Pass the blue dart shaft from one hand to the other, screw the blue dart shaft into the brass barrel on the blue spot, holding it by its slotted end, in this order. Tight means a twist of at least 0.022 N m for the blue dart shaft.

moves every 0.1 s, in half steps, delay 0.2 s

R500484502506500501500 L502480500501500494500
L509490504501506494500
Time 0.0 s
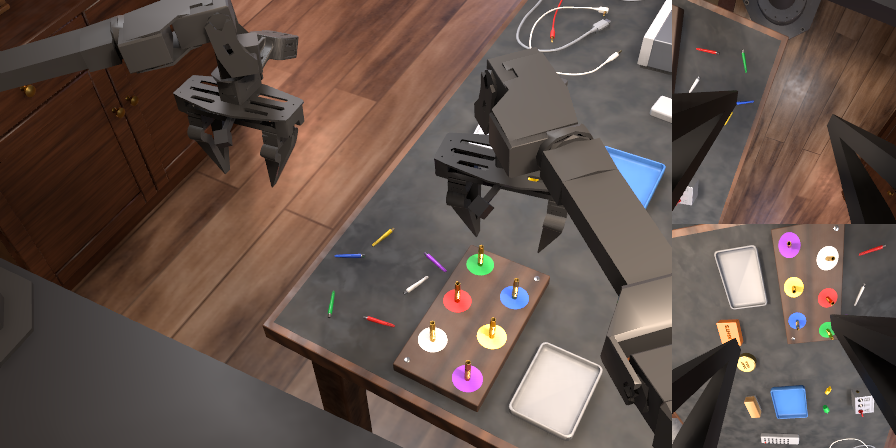C549 R526653375500600498412501548066 L455653406498600500413498549066

L523504508501516492480
L545532518502536488500
L570562531505558485500
L586586540507574483500
L592598543509584481500
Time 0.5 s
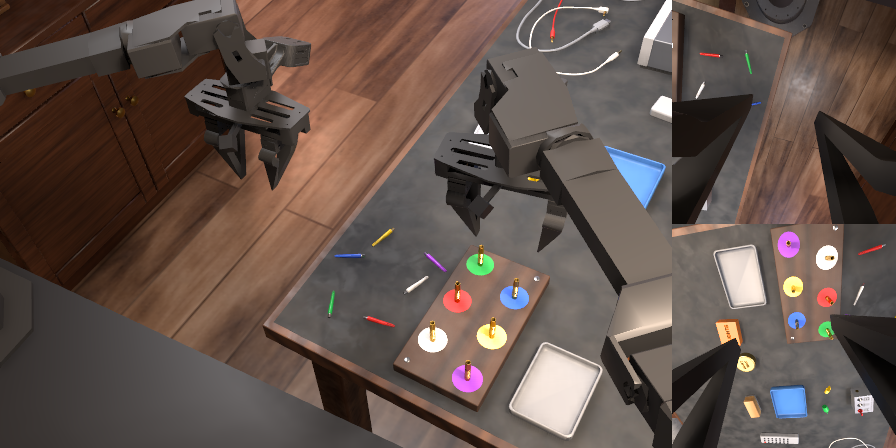C549 R526653375500600498412501548066 L458657407500600500420500560046

L588604542512590480500
L581604537514596480500
L567600532516596480500
L550594525517592483500
L533578518517572485500
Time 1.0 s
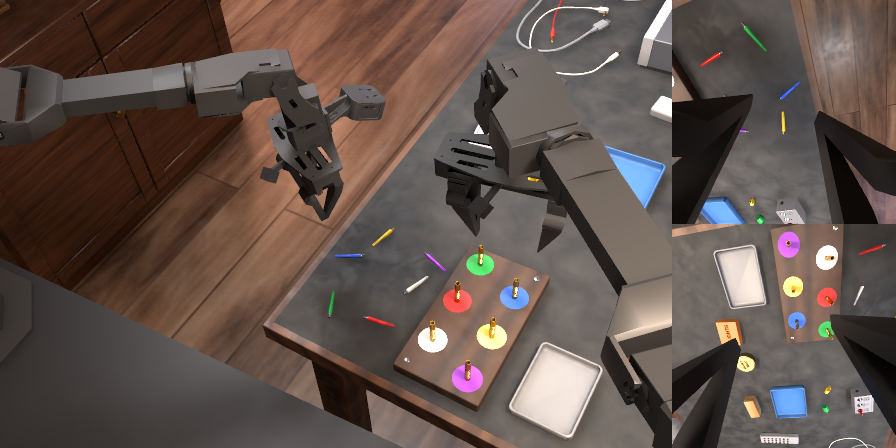C549 R526653375500600498412501548066 L475681414512599503478500597046

L520558514512546490500
L512536510
L507516507503508494500
L505500507
hold
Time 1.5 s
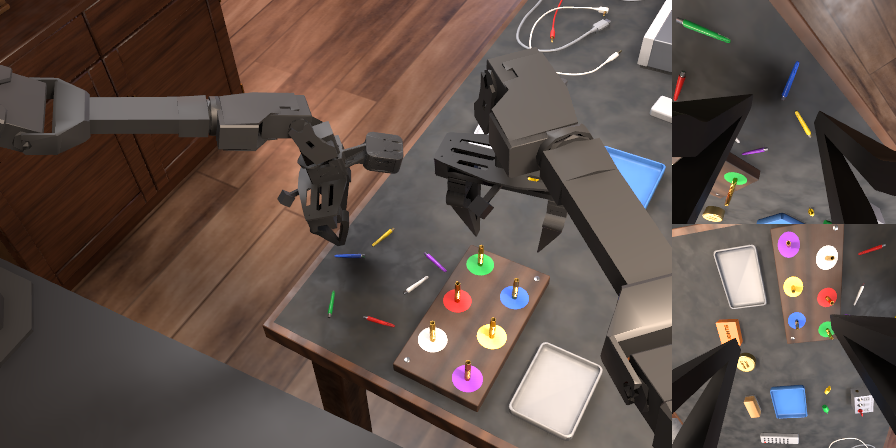C549 R526653375500600498412501548066 L479695416518598505510493599046

hold
hold
L509494508501502496472
L512504510
L518524511500506498500
L522536512501508496500
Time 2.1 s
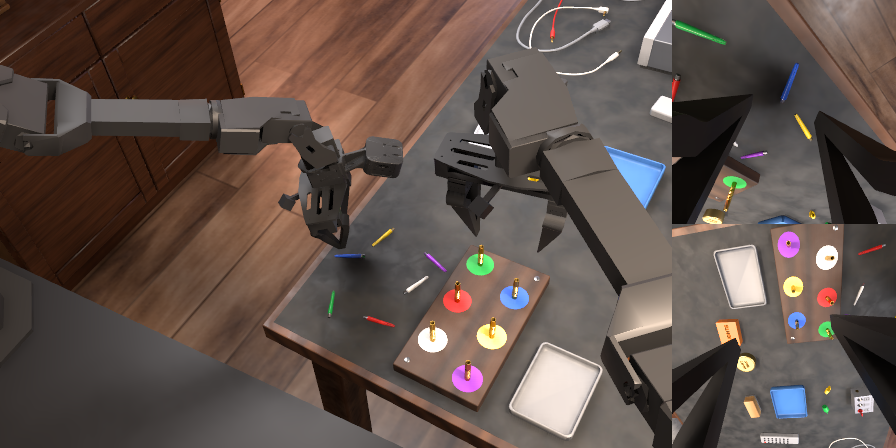C549 R526653375500600498412501548066 L479696416518598505511493599037

L525538510501508496500
L523532508501508494500
L519520507501506494500
L517508507501504494500
L515496509
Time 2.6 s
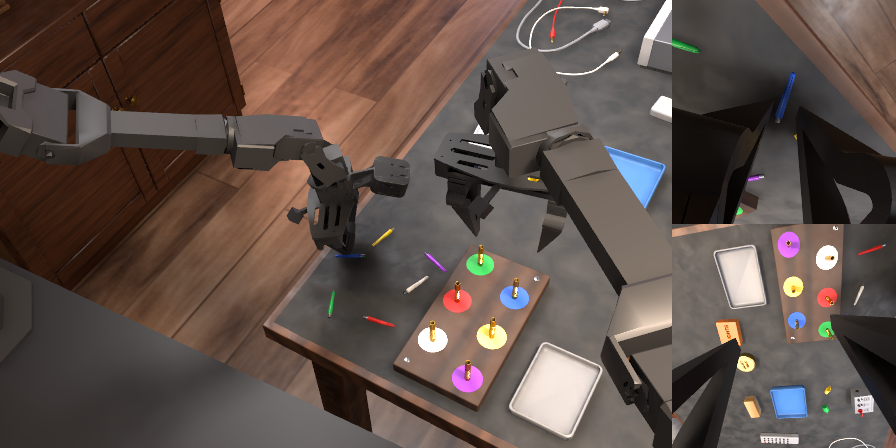C549 R526653375500600498412501548066 L480706417516599504516493598018

hold
L513488508501502494482
hold
hold
hold
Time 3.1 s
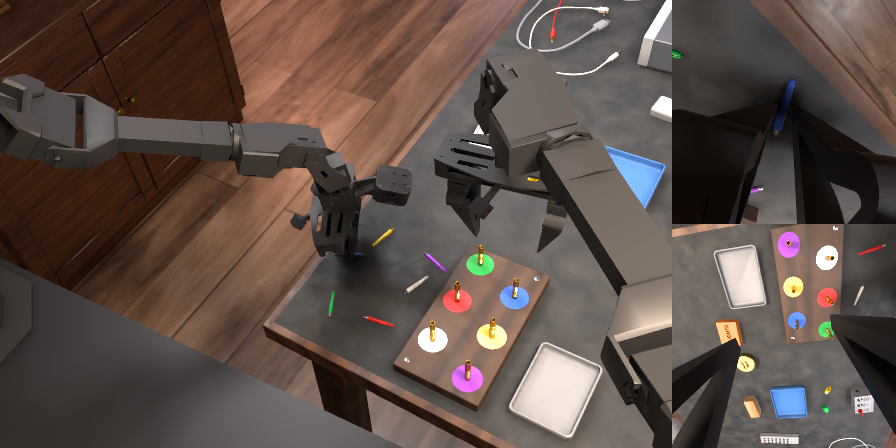C549 R526653375500600498412501548066 L481709417517598504518493598004

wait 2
R495484505506492501500 L512468502499498496500
R492486513509482504482 L514448500495492493500
R481490527515464505500 L516430499480468488500
R469494539521448506500 L521412498463440481500
R459498548527434507500 L529396499449416477500
R454498553532426506500 L534386502443406476500
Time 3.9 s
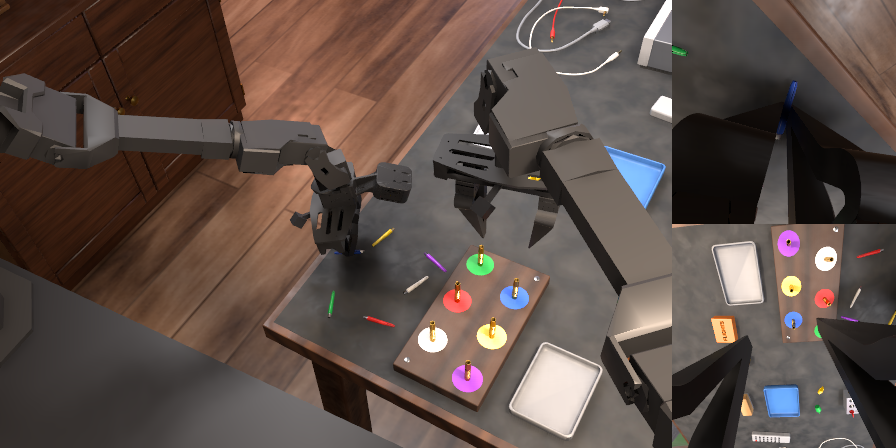C549 R525653376499600500409499541048 L481708416516599501515497599004

R454498555534422504500 L535390498439404479500
R458504553533422500500 L538396493436406482500
R461508550533422498500 L541402487436406484500
R461512548533422496500 L541406485433408488500
R464512544536422492500 L544408483430408492500
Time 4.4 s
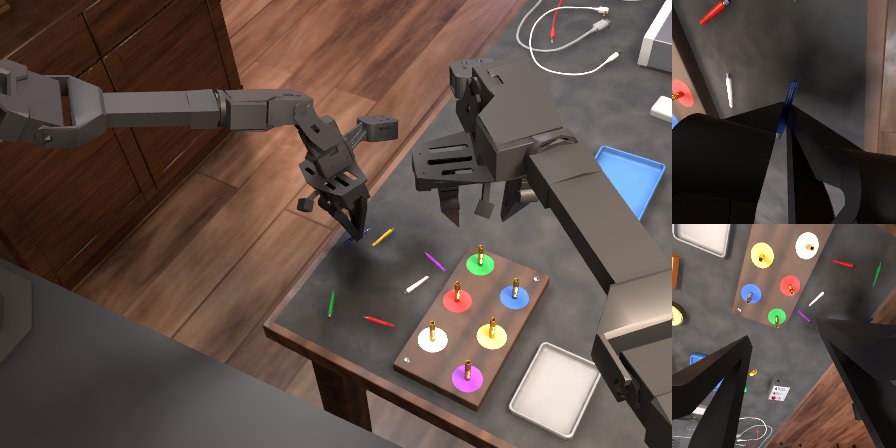C549 R519655386493598516400494492048 L485697415530593478456533584004

R466512543538424491500 L546410484428410493500
R467514539541424487500 L548412484426412495500
R469514537541426485500 L552414483423414496500
R470514533542428483500 L554416481421418498500
R472510532542432481500 L558420482421420500500
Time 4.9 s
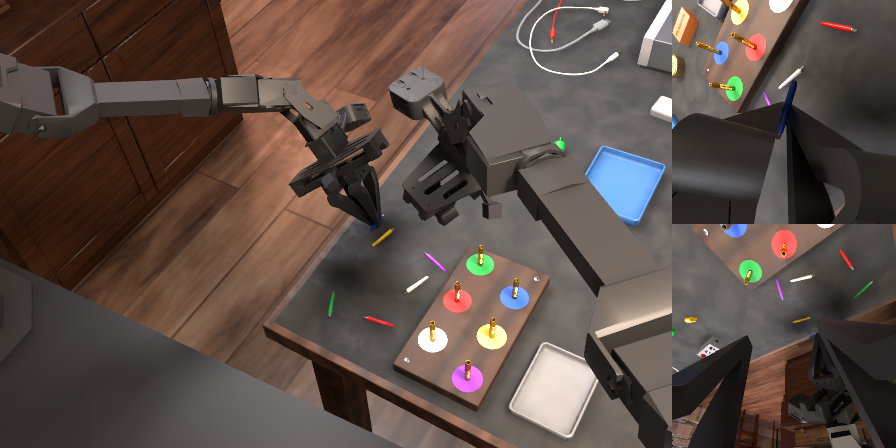C549 R513659394486594532419508441048 L492689410549579462421558519004

R475508528538440482500 L556426482423426500500
R479506525533450484500 L554436479427434501500
R482506521524468490500 L545450477441450500500
R487508518515482495500 L534460480458466499500
R488504512 L521472485476482498500
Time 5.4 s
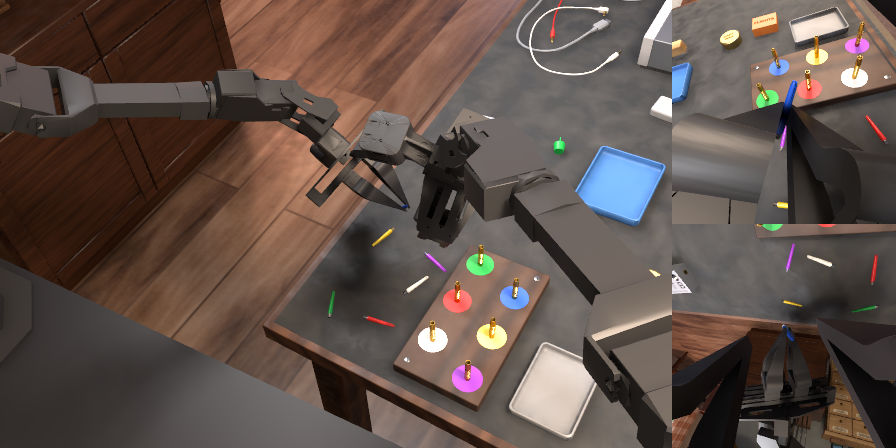C549 R509664400480586547456534417048 L501681407568560457428544446004

hold
L507482495494496497500
hold
hold
hold
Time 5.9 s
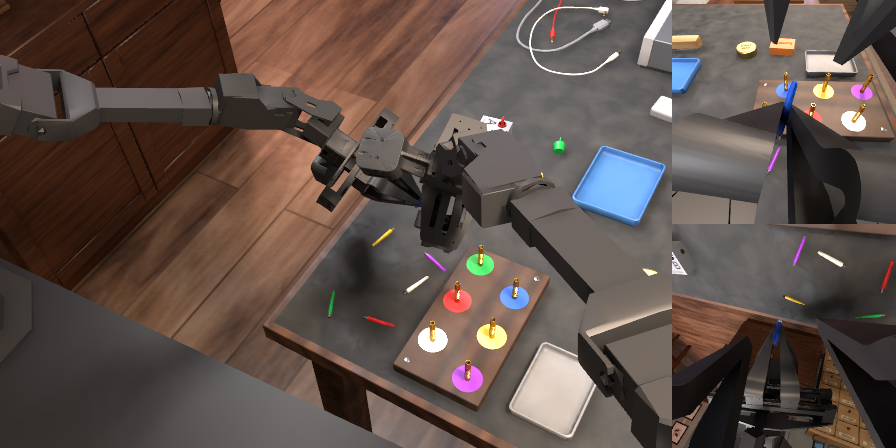C549 R508666402479584549463540416048 L505678405574552458437532429004

R488488512502498500472
R484490523498496500500
R478490535496496501500
R475490540494496501500
R476490534496496501500
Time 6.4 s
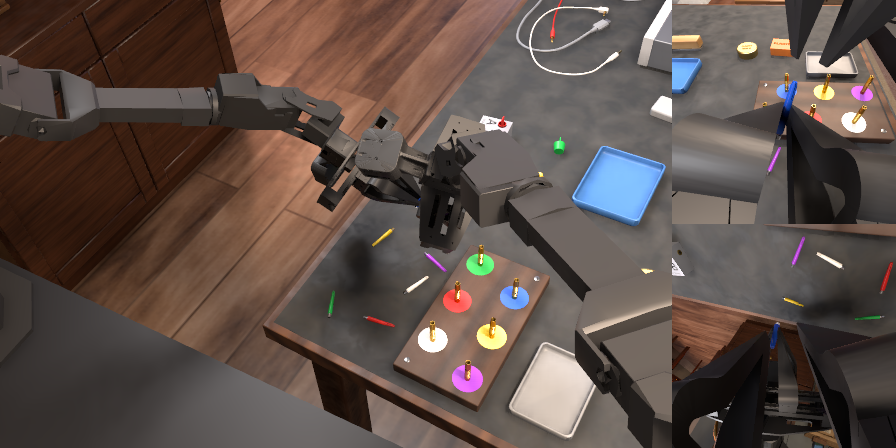C549 R508668403479585548463538415020 L505678405574552458437532429004

R479490527498496502500
hold
hold
R488478508504498501500
hold
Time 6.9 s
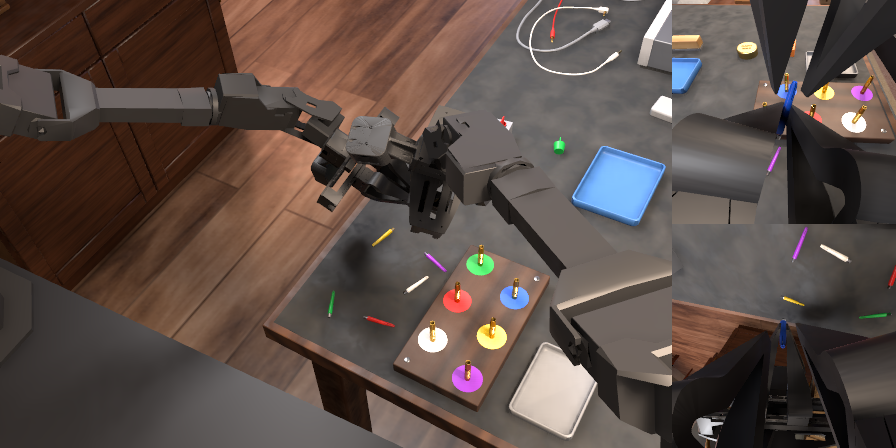C549 R506670408479588542464533413020 L505678405574552458437532429004

hold
hold
hold
R491478506506498503480
hold
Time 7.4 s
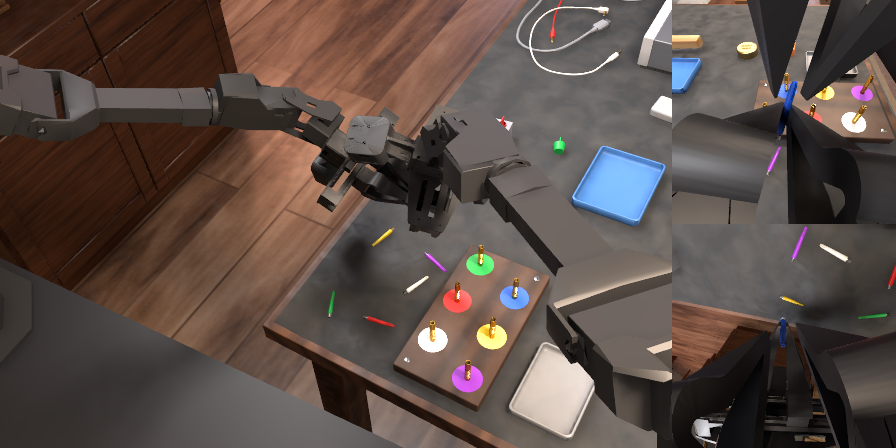C549 R505670408479588542465533412020 L505678405574552458437532429004

hold
hold
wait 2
L505482495498500498524
hold
hold
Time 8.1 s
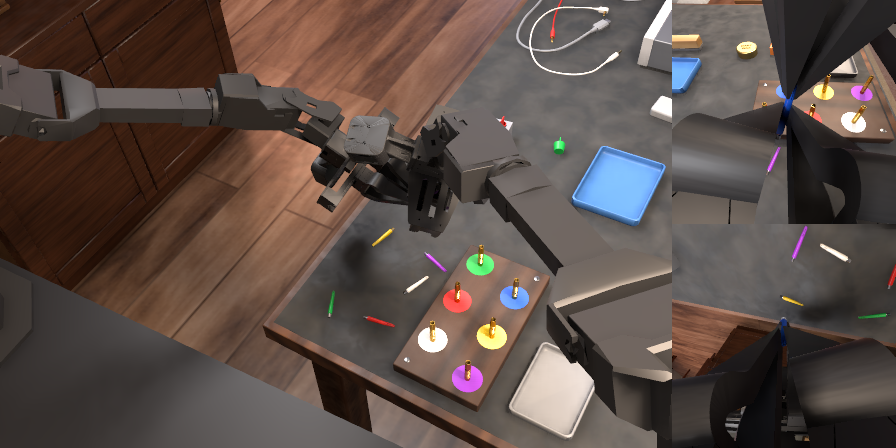C549 R505670408478588542465533412003 L505678405574552458437531429022

R493478507
R495478505507494497500 L496472501
R497476504506484491500 L480460509
R506474499505464481500 L460444521
R516474491504438468500 L442416540
R533476484501418458500 L440400550
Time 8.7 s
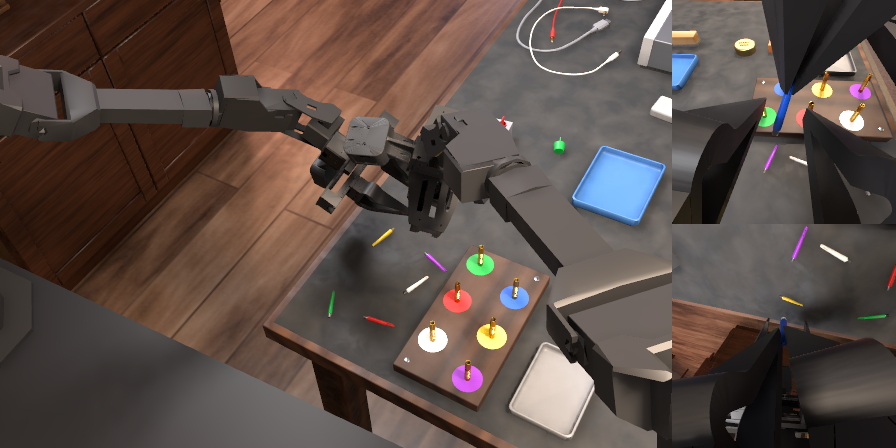C549 R505670408479589541470534411003 L503680405572554457436529429028

R554478479500408453500 L447408545
R574482475498404455500 L464426530
R586486471497402459500 L479440513
R591488468494400464500
R592490464493400468500
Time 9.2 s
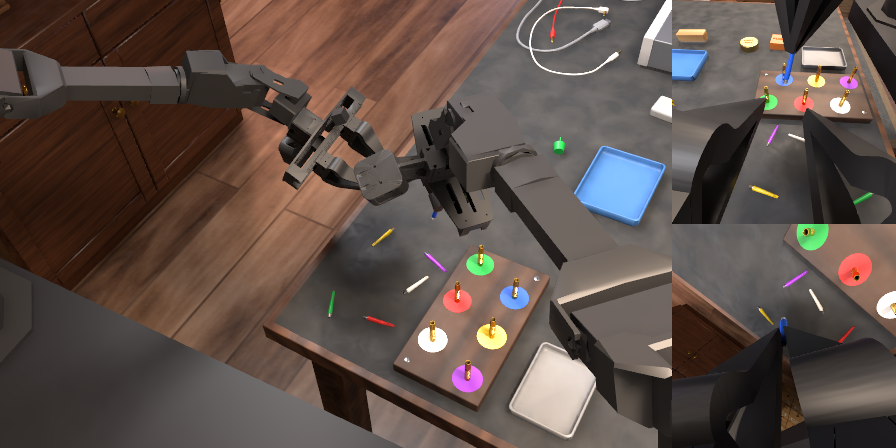C549 R511670403485594529529532410003 L494673412573553457437529428028

R590494461491398472500
R584498462490396476500
R571502468489402482500
R557508476490412486500
R540514483492434490500
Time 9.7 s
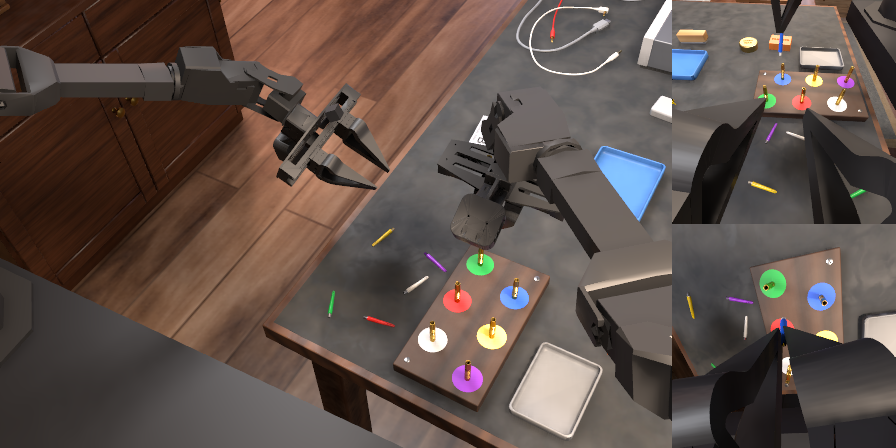C549 R528674396492599511588513454003 L493672412573553457436528428028

R526522490495462495500
R515518495
R510508500
R508498501502498500500
R508494503
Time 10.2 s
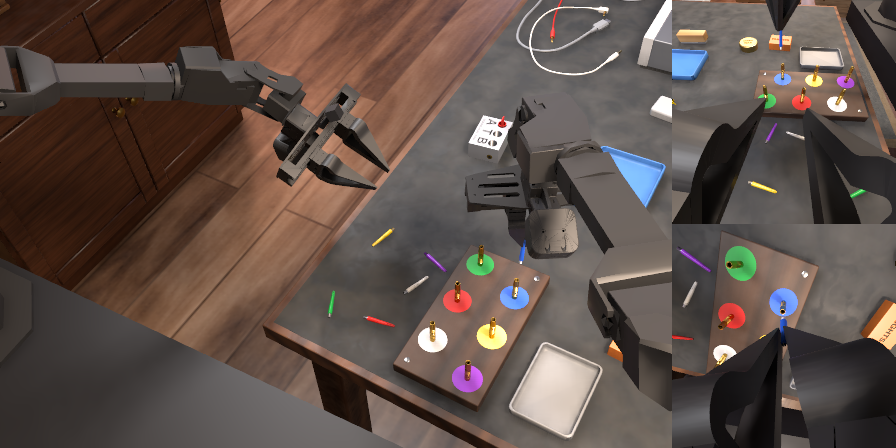C549 R535678392495600502600505495003 L493672412573553457436528428028

hold
hold
R495498503502498498500
R487506504
R483514503501494496500
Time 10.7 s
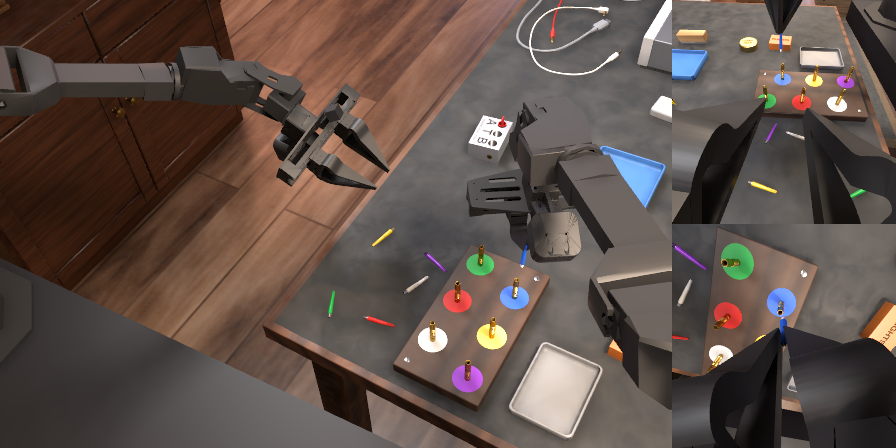C549 R535679392495600502600505496003 L493672412573553457436528428028

R482520501501492496500
R486516501
R492510501500496498500
hold
hold
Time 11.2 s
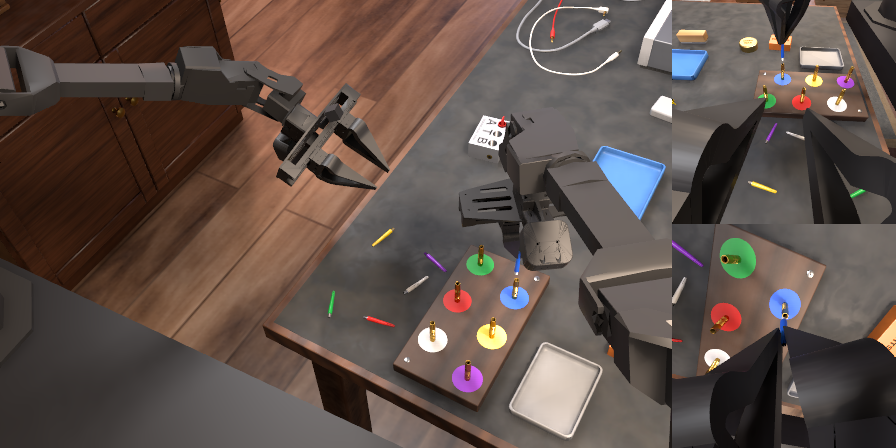C549 R534683392497600501600503498003 L493672412573553457436528428028

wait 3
R501494504
R505498505502500500500
R507502505
R507504505
R508504503
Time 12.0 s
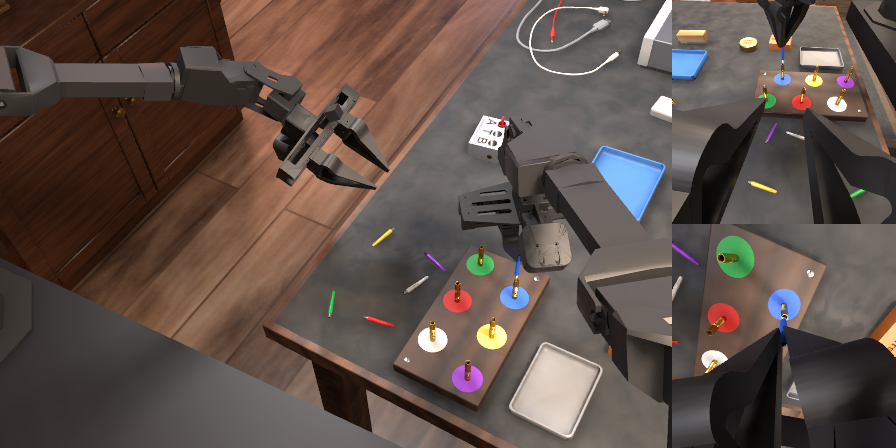C549 R534684392497600500600503498003 L492672412573553457436528428028

R506502503
hold
hold
hold
hold
